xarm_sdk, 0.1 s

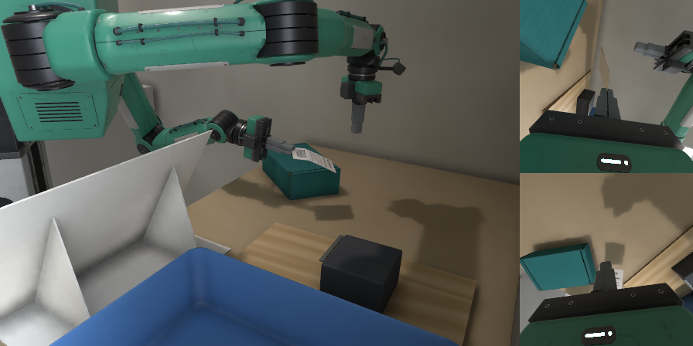R 712 -75 213, 0 0 -100, 16 -99 0, 0. L 549 -52 158, 73 -68 -13, 12 -6 99, 0. Base. Camera 298 -1041 511, 16 91 -38, 98 -17 0
right.set_servo_cartesian([711.9, -75.3, 213.1, -179.7, 0.1, 9.0])
right.set_gripper_position(0)
left.set_servo_cartesian([548.6, -51.7, 158.3, 97.2, 2.2, 47.3])
left.set_gripper_position(1)
base.move(0.0, 0.0, 0.0)

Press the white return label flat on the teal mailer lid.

right.set_servo_cartesian([699.8, -63.9, 195.3, -179.8, 0.2, 8.7])
left.set_servo_cartesian([556.3, 7.0, 155.5, 97.0, 2.6, 54.8])
left.set_gripper_position(0)
